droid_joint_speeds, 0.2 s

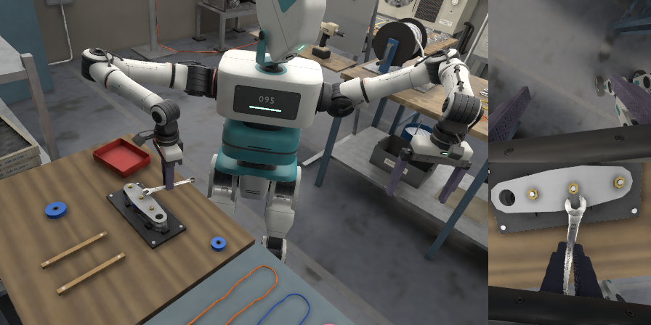R joints 122 68 -119 134 -82 83 118, 324 -269 79, 0 -1 -100, -82 -57 0, 13. L joints -11 125 19 96 124 -91 15, 399 429 242, 0 0 -100, 0 -100 0, 128. Torso joints 367. Base. Camera 1155 -7 845, -79 -3 -61, -11 99 9

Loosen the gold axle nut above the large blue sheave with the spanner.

[-0.09, -0.02, -0.04, 0.00, -0.10, -0.08, 0.01, 1.00, 0.00, 0.00, 0.00, 0.00, 0.00, 0.00, 0.00, 0.00, 0.000, 0.000, 0.000, 0.00]
